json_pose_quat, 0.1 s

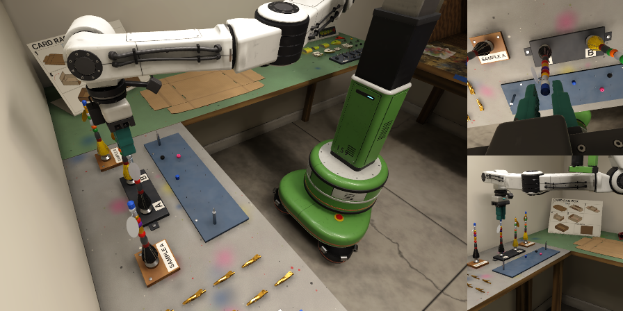R 967 42 1063, 0 1 -100, -1 -100 -1, 21. Base. Camera 1029 573 1447, -42 -63 -65, -84 55 0
{"arm": {"position": [0.967, 0.042, 1.063], "rotation": [0.003, -1.000, 0.004, 0.001], "gripper": 0.021}, "base": [0.000, 0.000, 0.000]}

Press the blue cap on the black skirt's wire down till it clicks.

{"arm": {"position": [0.967, 0.042, 1.071]}}
